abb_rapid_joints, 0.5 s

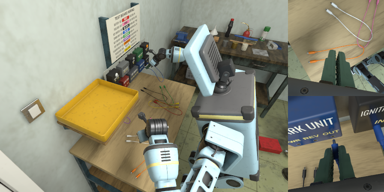R joints 114 54 -90 71 77 -52 20, 709 -439 170, 62 1 -78, 2 -100 0, 11. L joints 118 87 -65 140 -74 83 -164, 352 299 276, 34 -28 -90, -64 -77 0, 4. Torso joints 428. Base. Camera 143 738 981, 34 -67 -66, -89 -46 1
T_ROB_R: MoveAbsJ [113.6,54.0,-90.4,71.2,77.4,-52.2,20.3], vmax, fine, tool0;
T_ROB_R: g_MoveTo 10.6;
T_ROB_L: MoveAbsJ [117.9,87.5,-64.7,140.2,-74.4,82.7,-164.1], vmax, fine, tool0;
T_ROB_L: g_MoveTo 3.6;
Set_torso [428.0];
Set_base [0.0,0.0,0.0];

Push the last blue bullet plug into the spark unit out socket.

T_ROB_R: MoveAbsJ [112.5,50.4,-89.4,64.6,78.5,-50.4,16.9], vmax, fine, tool0;
T_ROB_R: g_MoveTo 0.0;
T_ROB_L: MoveAbsJ [117.8,87.0,-64.8,139.9,-74.6,82.7,-164.1], vmax, fine, tool0;
T_ROB_L: g_MoveTo 6.8;
Set_base [-0.3,0.1,0.0];
